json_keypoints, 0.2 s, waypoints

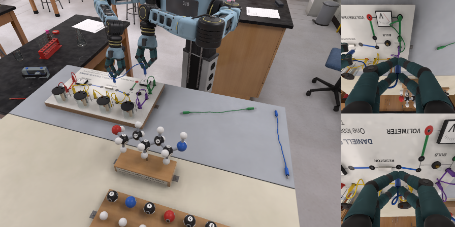R 473 -125 967, 28 13 -95, -40 92 1, 0, tips 19 -5 131, 19 6 131, -19 8 131, -19 -9 131. L 396 27 1047, 28 13 -95, -40 92 1, 0, tips 19 5 131, 19 -6 131, -19 -10 131, -19 7 131. Base. Camera 980 673 1585, -54 -46 -70, -66 75 2
{"right": {"points": [439.0, -140.6, 1080.8, 476.5, -134.1, 966.5, 468.5, -115.8, 966.7], "thumb": [18.6, -4.7, 130.6], "index": [18.6, 5.8, 130.8], "middle": [-18.6, 7.6, 131.4], "ring": [-18.6, -8.9, 131.0]}, "left": {"points": [362.8, 11.4, 1161.5, 392.4, 36.0, 1047.4, 400.4, 17.7, 1047.3], "thumb": [18.6, 4.8, 130.7], "index": [18.6, -5.8, 131.0], "middle": [-18.6, -9.6, 131.3], "ring": [-18.6, 7.3, 130.7]}, "base": [0.0, 0.0, 0.000]}

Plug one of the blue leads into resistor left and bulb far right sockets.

{"right": {"points": [437.5, -139.7, 1062.1, 475.5, -133.9, 948.0, 467.4, -115.5, 948.0], "thumb": [18.6, 7.0, 124.9], "index": [18.6, -12.6, 121.0], "middle": [-18.6, -13.1, 120.6], "ring": [-18.6, 11.0, 121.2]}, "left": {"points": [362.1, 12.9, 1162.2, 392.1, 36.7, 1048.0, 400.0, 18.3, 1048.0], "thumb": [18.6, -6.5, 125.3], "index": [18.6, 13.6, 120.6], "middle": [-18.6, 10.0, 121.2], "ring": [-18.6, -11.4, 120.6]}, "base": [-0.1, -0.1, 0.000]}
